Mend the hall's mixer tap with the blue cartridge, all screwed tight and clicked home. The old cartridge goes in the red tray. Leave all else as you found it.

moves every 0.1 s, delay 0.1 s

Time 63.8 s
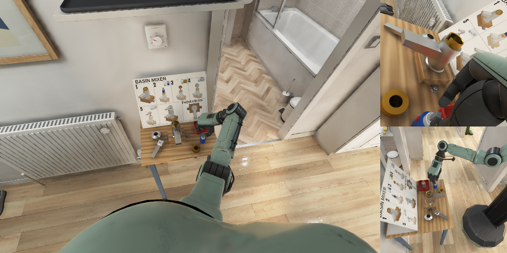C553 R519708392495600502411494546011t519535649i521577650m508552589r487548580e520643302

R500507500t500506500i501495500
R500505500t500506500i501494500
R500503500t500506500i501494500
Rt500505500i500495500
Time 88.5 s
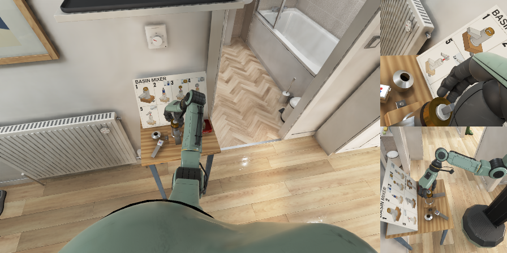C553 R480693401501600501416500554054t519520649i531592650m508592650r487548580e501646303

R500499500499468501500
R500499500499469501500t500502500i500498500m500499500
R500499500499472500500t500505500i500495500m500495500
R500499500499476500500t500505500i500495500
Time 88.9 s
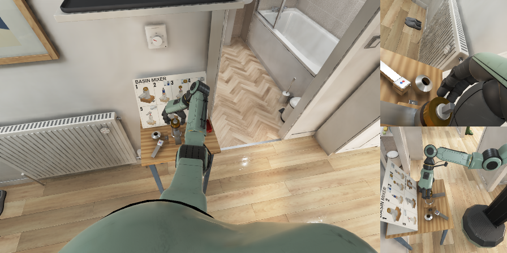C553 R480693401500600501400500509050t519522649i531590650m508591650r487548580e503632317

R500499500499485500500t500505500i500495500m500495500
R500499500500495500500t500506499i500497499m500498499
R500499499500499500500t501519496i499491498m499492497r500501497
Rt503531491i498485496m499487495r500500496
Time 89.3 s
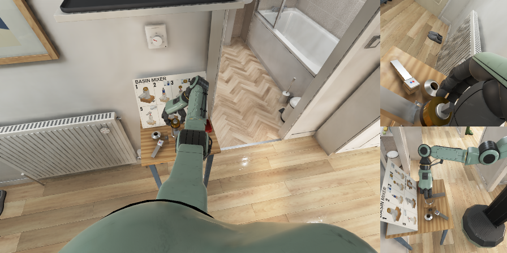C554 R480693401500600500400500496043t519525648i531587650m508587649r487549579e503626322

R500499500500501500500t503529492
R499499500500509500500i499484497m500486497r500500497
R499499500500518500500t503525494i499485497m500488497r500500497
R499499500500525500500t502523495i499488498m500490498r500500497
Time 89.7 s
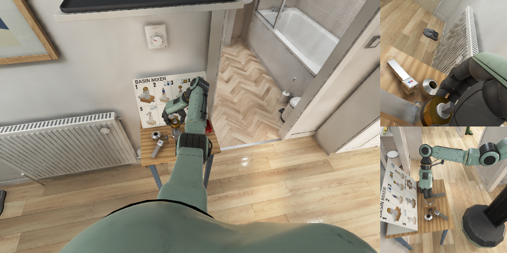C554 R480693401500600500400500509041t519526648i531586650m508586649r487549574e503631318

R500499500500529500500t501519496i498490498m500492498r500501497
R500499500501531500500t501514498i498493499m500495499r500501497
R499500500501532500500t501509498i499495499m500496499r500501497
R499500500500533500500t501507499i499496499m500498499r500501497
